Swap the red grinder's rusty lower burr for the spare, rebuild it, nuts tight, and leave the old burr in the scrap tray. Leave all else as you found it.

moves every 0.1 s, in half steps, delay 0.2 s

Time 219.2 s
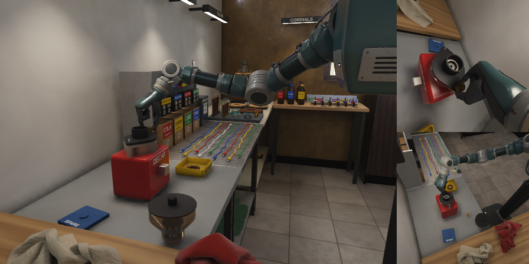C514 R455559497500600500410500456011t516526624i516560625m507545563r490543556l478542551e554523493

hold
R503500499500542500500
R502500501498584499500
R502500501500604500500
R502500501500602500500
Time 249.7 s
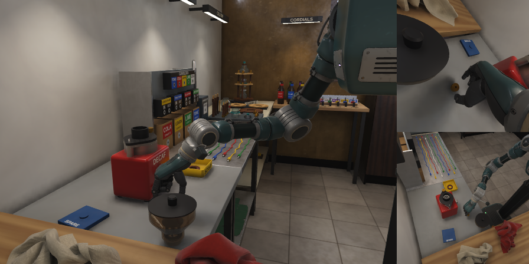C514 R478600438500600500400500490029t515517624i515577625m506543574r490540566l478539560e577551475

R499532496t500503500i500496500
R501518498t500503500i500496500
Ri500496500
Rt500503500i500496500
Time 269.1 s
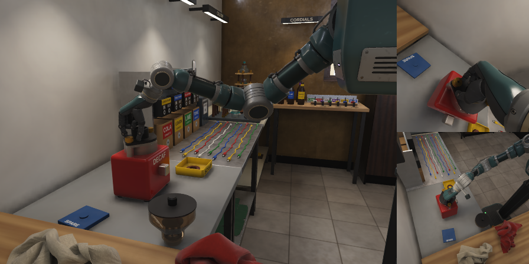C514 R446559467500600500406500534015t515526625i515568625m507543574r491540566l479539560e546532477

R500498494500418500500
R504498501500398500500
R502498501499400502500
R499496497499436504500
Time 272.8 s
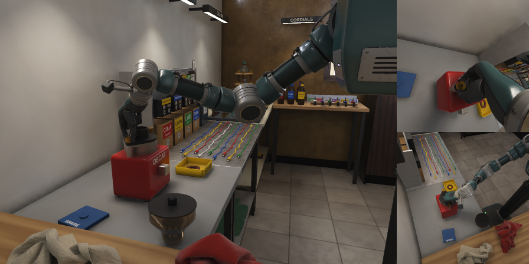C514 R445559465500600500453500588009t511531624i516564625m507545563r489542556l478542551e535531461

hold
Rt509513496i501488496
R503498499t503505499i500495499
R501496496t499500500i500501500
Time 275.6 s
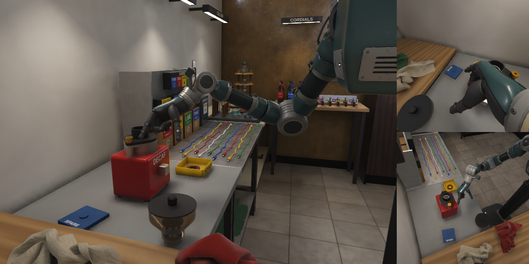C514 R473556450485579440403499523071t515488623i515605624m506544574r490540566l478539560e580548481

R563558469469490517500
R564562467468494519500
R560566467470498519500
R556568472472504520500
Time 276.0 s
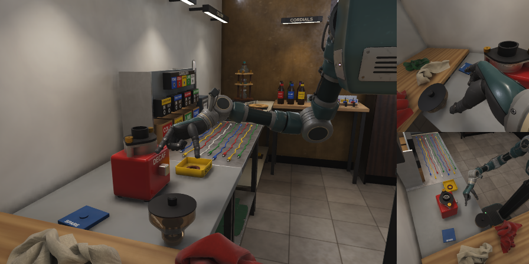C514 R488568442483559421401491514071t515488623i515605624m506544574r490540566l478539560e603554474

R546566476475514519500
R539560479479520518500
R527552484484522516500
R516542489487522513500e518510428
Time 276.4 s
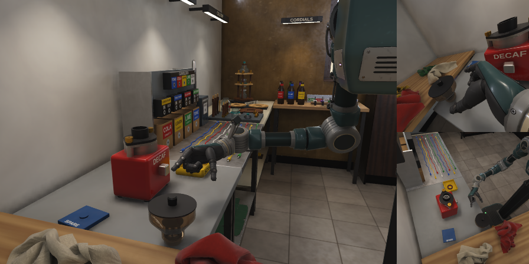C514 R498581437471539413405480523071t515488623i515605624m506544574r490540566l478539560e615558456

R509530492491518508500e513504456
R505520497494514504500e510502476
R503510499e506500489
hold
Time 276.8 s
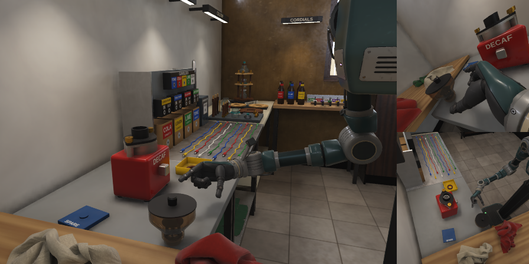C514 R501588435456529415410476537071t515488623i515605624m506544574r490540566l478539560e618560446

hold
hold
hold
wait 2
R499498497
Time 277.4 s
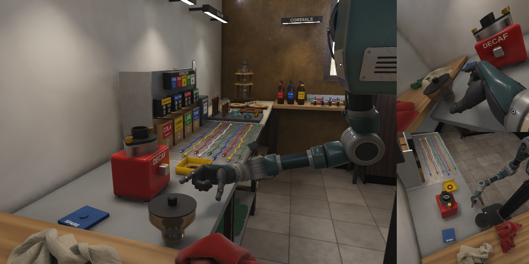C514 R501589435454528416412475540071t515488623i515605624m506544574r490540566l478539560e618560445

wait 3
R501500498
Ri502501500m500500508r500499503l501500500
Ri504501500m499509529r500498518l502498510
Ri505501500m498537546r498518546l500505533
Ri504500500m498559540r495549552l496534547
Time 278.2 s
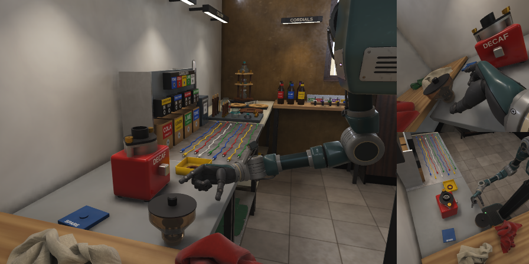C514 R500589435454528416412475540071t515488623i515605624m506543576r490540566l478539560e618560445

Rm499545521r498562535l490562532
Rm500527503r500549510l494555510
Rm500512499r501524499
Rr500510498l500513495
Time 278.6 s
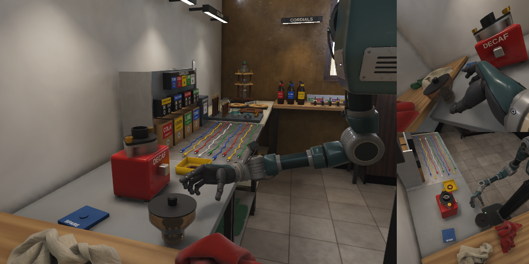C514 R500589435454528416412475540096t515488623i521602625m504597626r487590624l472583609e618560445

Rt500502501i501512495m499500500r500500499l500504499
Ri502509496m500497500l497512493
Ri503509496r500498500l496508495
Ri503509496l495506496
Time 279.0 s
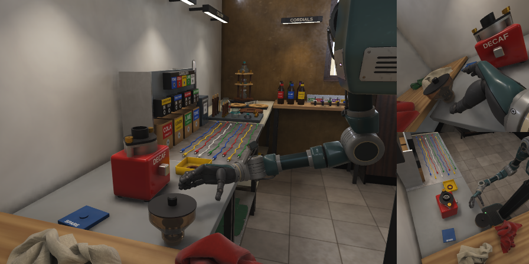C514 R500589435454528416412475540096t515488623i521603625m504605625r487605622l472603603e618560445

Rl496505496
Ri501509496l497505495
Ri501509495l497507493
Ri500508495l497508492
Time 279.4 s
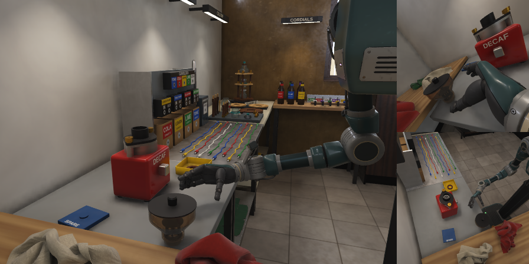C514 R500589435454528416412475540096t515490624i524612622m504603625r487603622l466612597e618560445

Ri500508495l497509491
Ri501508495
Ri501508495
Ri501508494
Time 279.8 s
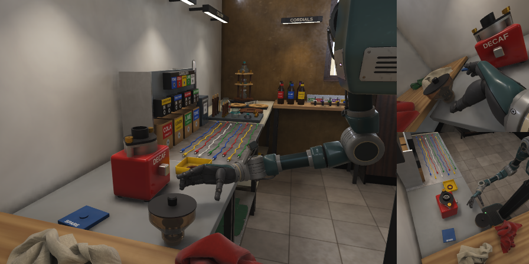C514 R500589435454528416412475540096t515490624i524619618m504603625r487603622l462622587e618560445

Ri501508494
Ri501508494
Ri501508494
Ri501508494
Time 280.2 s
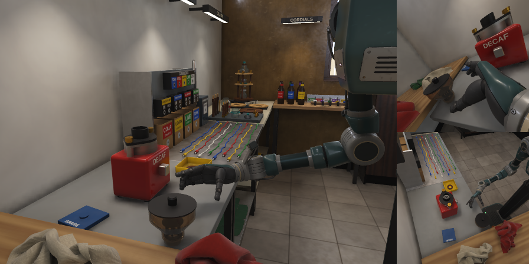C514 R500589435454528416412475540096t515490624i525625614m504603625r487603622l462623585e618560445

Ri500507493
Ri500507493
Ri500507493
Ri501507493
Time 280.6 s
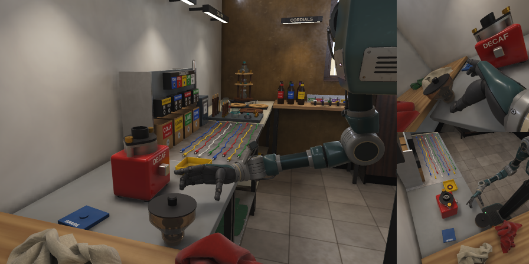C514 R500589435454528416412475540096t515490624i525634608m504603625r487603622l462623585e618560445

Ri501507493
Ri501506493
R501500498i501506493
hold
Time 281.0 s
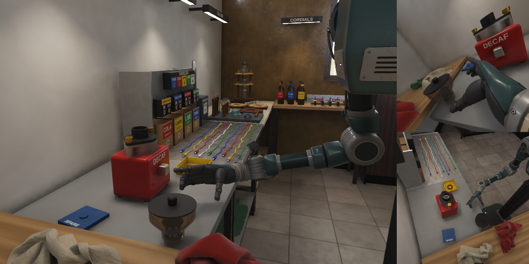C514 R500589435454528416412475540096t515490624i526641601m504603625r487603622l462623585e618560445

Ri501504495
R501500498i500501498
hold
hold
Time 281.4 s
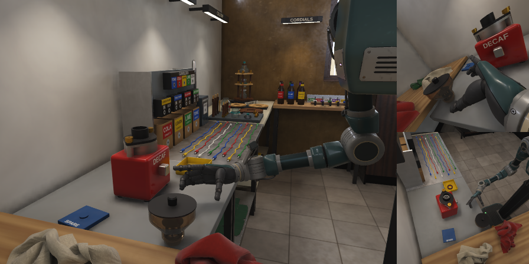C514 R500589435454528416412475540096t515490624i527644596m504603625r487603622l462623585e618560445

R496510488i500503496e496502501
R486524474e485504501
R476540458e473506499
R470548450e463508490
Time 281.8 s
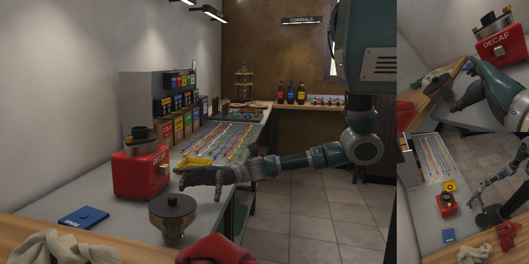C514 R500591434454528416412475540096t515490624i527643598m504603625r487603622l462623585e618560445

R468546445e460508476
R469534443e460508468
R471520444e467506466
R471510448e472504470
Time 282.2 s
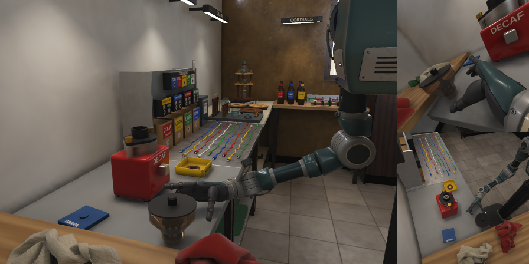C514 R493600423454528416412475540096t515490624i527644597m504603625r487603622l462623585e610562442

R473504449e477502473
R475500449e479502476
R479500457
R482500465
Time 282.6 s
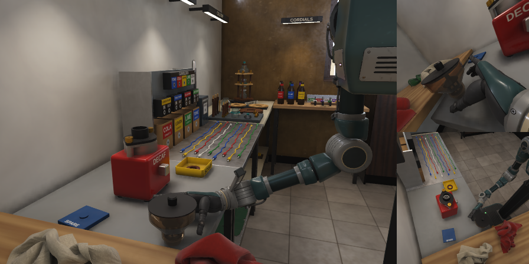C514 R487602413454528416412475540096t515490624i527644597m504603625r487603622l462623585e604563436

R489500477
hold
R501498498
hold
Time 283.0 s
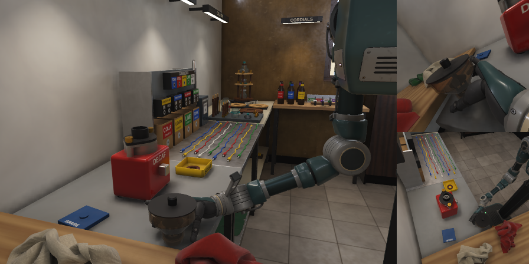C514 R484603406454528416412475540096t515490624i527644597m504603625r487603622l462623585e600563432

Ri501503496l499501498
hold
Rl500500499
Rl500499501
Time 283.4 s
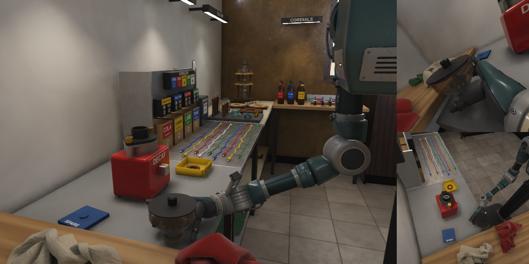C514 R484602407454528416412475540096t515490624i527646595m504603625r487603622l461624584e600563432

hold
Ri500501499
hold
Rt500503500m500497500r500497500
Rt498503500i500500501m500491500r500491502
Rt497514503m499491501r498490502
Rm499491500r498490501
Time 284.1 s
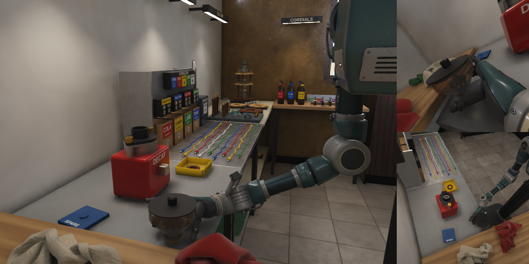C514 R484602407454528416412475540096t515491624i527647593m504601625r487601622l461623585e600563432

Rt498510502i500501499m499492501r499490501
Rt499505501i500502498m500493501r500491500
Rt500502500m500493501r501491500
Rm501493500r501491500
